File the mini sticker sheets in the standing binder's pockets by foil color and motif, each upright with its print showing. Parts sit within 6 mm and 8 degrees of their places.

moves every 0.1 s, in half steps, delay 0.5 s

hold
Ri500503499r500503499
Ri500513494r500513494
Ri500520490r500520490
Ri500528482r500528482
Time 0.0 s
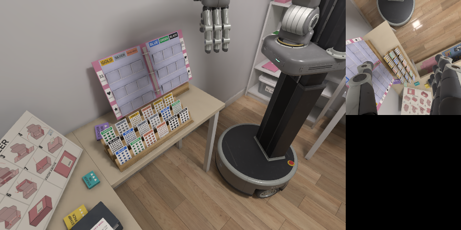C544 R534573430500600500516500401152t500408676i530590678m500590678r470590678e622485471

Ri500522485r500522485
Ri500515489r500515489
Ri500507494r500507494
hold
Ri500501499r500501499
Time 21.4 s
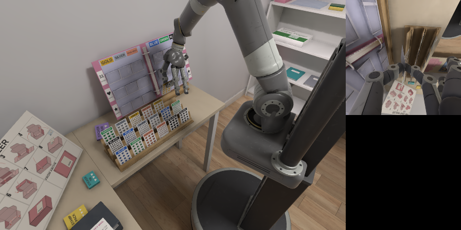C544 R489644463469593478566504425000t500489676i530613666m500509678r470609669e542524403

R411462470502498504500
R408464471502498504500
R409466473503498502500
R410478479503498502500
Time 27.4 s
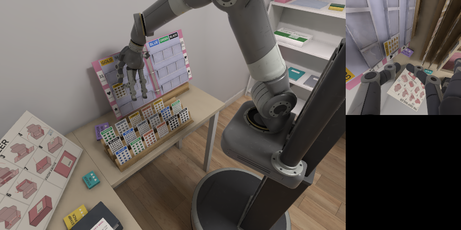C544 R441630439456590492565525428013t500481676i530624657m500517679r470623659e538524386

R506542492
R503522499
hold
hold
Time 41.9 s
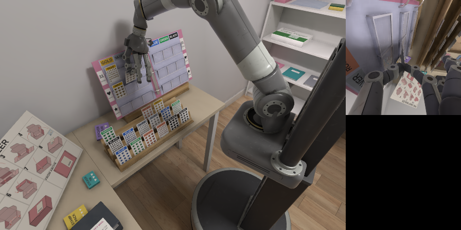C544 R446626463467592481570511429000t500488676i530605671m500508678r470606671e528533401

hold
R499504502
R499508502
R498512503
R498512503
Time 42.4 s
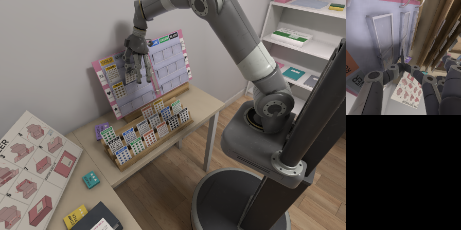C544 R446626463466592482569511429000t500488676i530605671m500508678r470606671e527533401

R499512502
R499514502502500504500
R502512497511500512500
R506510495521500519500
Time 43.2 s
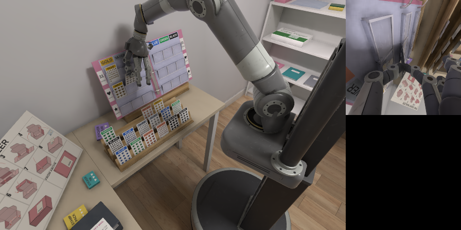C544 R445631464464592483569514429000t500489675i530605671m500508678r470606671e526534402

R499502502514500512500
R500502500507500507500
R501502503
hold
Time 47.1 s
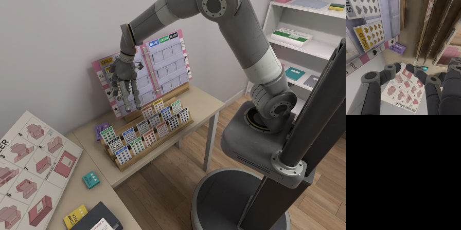C544 R433638425464592485566514426012t500482676i530620661m500516678r470625657e529530383

R492546487i500507494
R498528499
R502512501
hold
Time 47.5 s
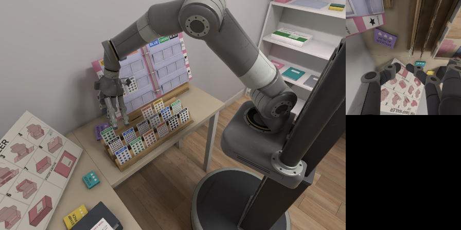C544 R422648407471593478567503425012t500482676i530617663m500516678r470625657e518539378

hold
hold
R505516496
R510532492
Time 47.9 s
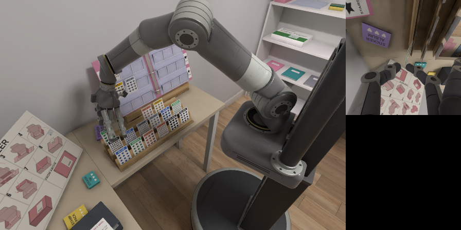C544 R419659402472593475567500425012t500482676i530624657m500516678r470625657e513544377

R512540489
R510534490
R507520493
R502506497
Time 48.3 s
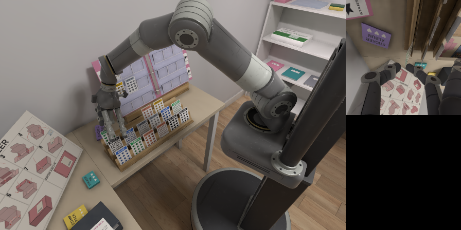C544 R419659403472593475567500425012t500482676i530625657m500516678r470625657e513544378

hold
Rt500504500m500495500
hold
Rt500504500m500495500
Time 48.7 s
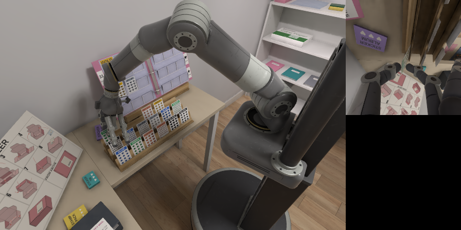C544 R421667401472593475567500425012t500482676i530625657m500516678r470625657e511546377

Rt500504500m500494500
Rt500504500m500494500
Rt500504500
Rt500501500m500497499
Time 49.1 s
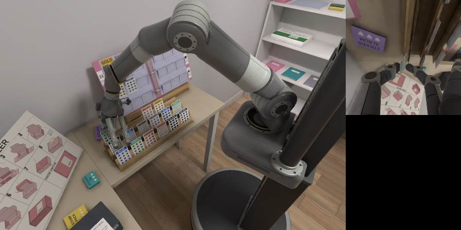C544 R422667400472593475567500425009t500483676i530625657m500515678r470625657e511546377

Rt500503498i500497502m500494496r500495504
R500498500i500494505r500493506
R499484502t500505498i500493506m500492497r500493506
R498468503i500492506m500493498r500492506
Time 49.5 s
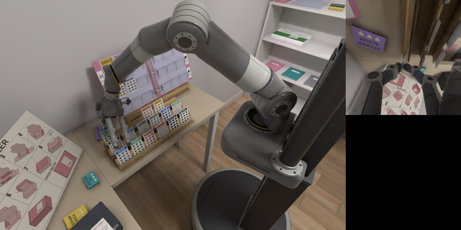C544 R422667400472593475567500425000t500487676i530625657m500509679r470625657e511546377

R498454503i500492506r500492506
R498444503502500501500r500492506
R501424503503500502500i500493504r500492505
R505410506505498503500
R522412525505498503500i500495503r500497502
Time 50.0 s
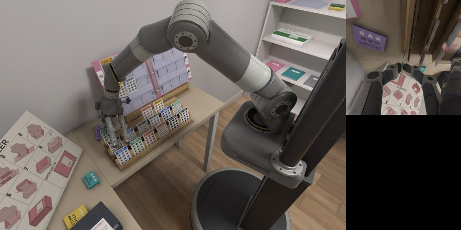C544 R421665400472593475567500425000t500487675i530619662m500508678r470618662e512546377

R537426548503500502500i500497502r500498501
R551450567502500501500
R560470578502498501500
R561480584
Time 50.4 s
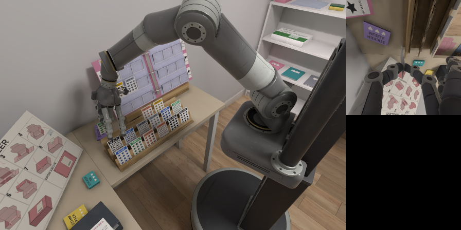C544 R421651401471593477567503426000t500488676i530610668m500508678r470608669e517540376

R561482584
R562484582
R562484582502498501500
R564484583
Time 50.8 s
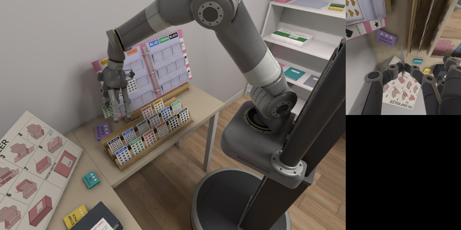C544 R430636412469593479567506426000t500488676i530606671m500508678r470605671e527531378

R562482582
R562482582501500498500
R560482583503500499500
R561482584
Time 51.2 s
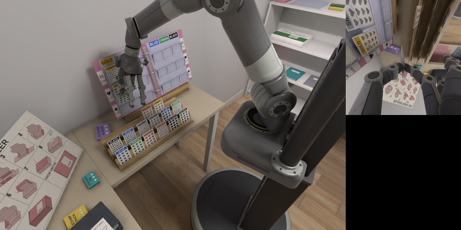C544 R444633431468592479568507427000t500488676i530606671m500508678r470605671e533527386

R564484583502498501500
R562484582
R562482582
R562482582
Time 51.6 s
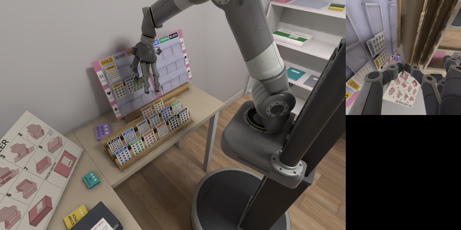C544 R458629449468592480568508427000t500488676i530606671m500508678r470605671e538524392

R561484584503500499500
R561482584
R562482582502498501500
R562484582
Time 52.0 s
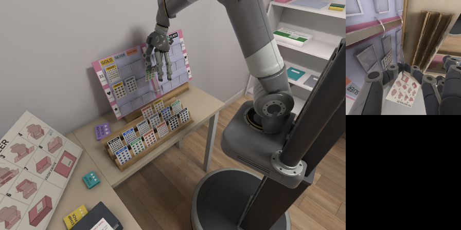C544 R473625467467592481569510428000t500488676i530606671m500508678r470605671e541524400

R561486584
R554496584502500501500
R542512580
R518530561
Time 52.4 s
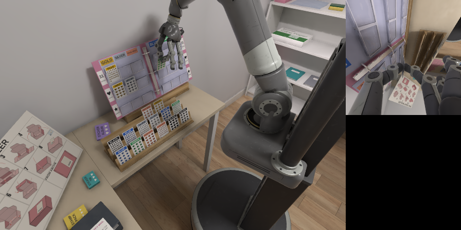C544 R487621485467593482569510428000t500488676i530606671m500508678r470605671e542526409

R497540537
R489532516
R493518507
R496506502502500501500
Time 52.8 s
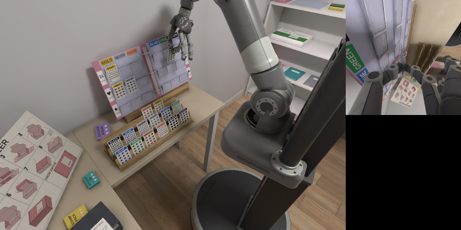C544 R500619504466592482569511429000t500488676i530606671m500508678r470605671e543530421

hold
hold
hold
hold
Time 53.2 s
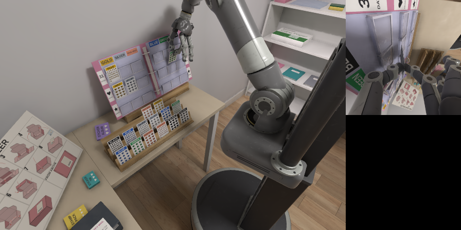C544 R500626511466592482570511429000t500488676i530606671m500508678r470605671e540537429

R499504502498500499500
R499510502497498498500
R498514503497498498500
R499514502
R499512502
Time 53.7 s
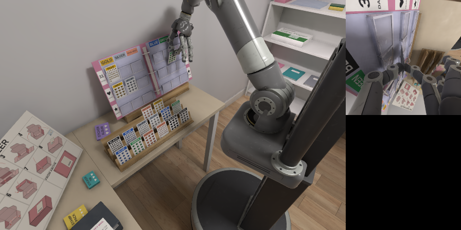C544 R499626511466592482570512429000t500488676i530606671m500508678r470605671e540537429

R499510502502500501500
R501512498510500510500
R505510493521500519500
R502508497526502523500
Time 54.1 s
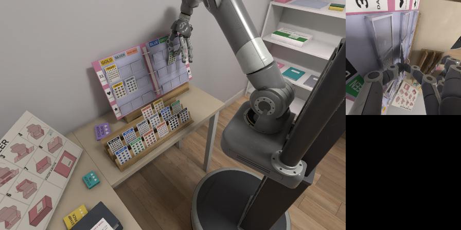C544 R499629512467592480570510430000t500488676i530606671m500508678r470605671e539539431

R498504506527502524500
R495504507522500520500
R497506505519500515500
R498504503514500512500
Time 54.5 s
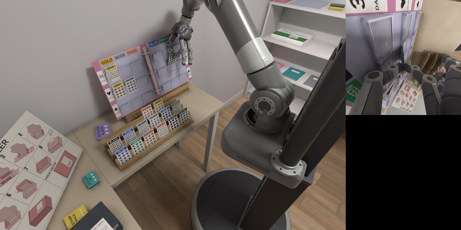C544 R499631512463592485570517430000t500488675i530606671m500508678r470605671e539538430

R500502500507500507500
R500500500
hold
hold
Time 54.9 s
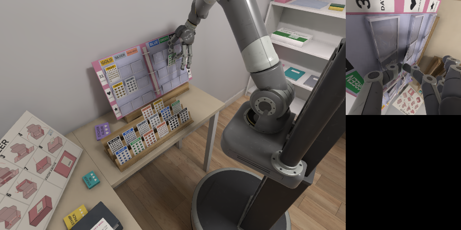C544 R498632513448586501565540435000t500487676i530606671m500508678r470605671e545531424

Rm500494498
Rt500504498m500496498
Rt500501499m500498499
R500500500t500499500m500501500
Rt500498500m500502500
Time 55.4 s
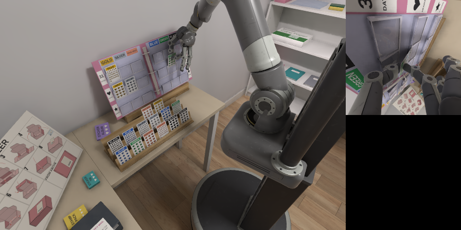C544 R498633513445583505563546437000t500487676i530606671m500508678r470605671e547529422

Rt500497500m500503500
Rt500496500m500504500
Rt500495500i500509494m500507500r500509494
Rt500498500i500514491m500505500r500514491
Ri500514490r500514490
Ri500511492r500511492
Ri500505495r500507494
R501500498i500503497
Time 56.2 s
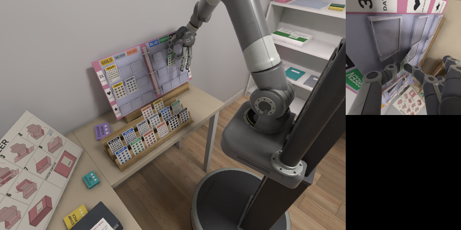C544 R498633513445583505563546438005t500483676i530606671m500512678r470605671e547529422

Ri500505496
R501498498i500503497r500503497
R501496498i500503497
R501482498i500505496
